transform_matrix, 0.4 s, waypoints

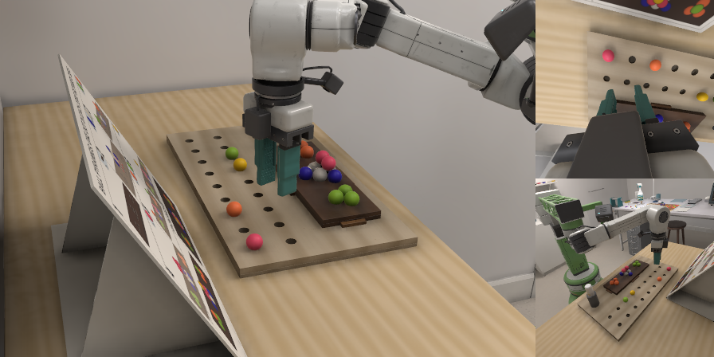R 846 240 94, 0 0 -100, 57 -82 0, 35. Camera 954 1120 532, -10 -89 -44, -99 10 1
matrix: 0.822 0.570 -0.004 0.846 0.570 -0.822 0.002 0.240 -0.002 -0.004 -1.000 0.094; gripper: 0.035

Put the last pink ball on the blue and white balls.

matrix: 0.950 0.312 -0.005 0.878 0.312 -0.950 0.000 0.279 -0.004 -0.001 -1.000 0.085
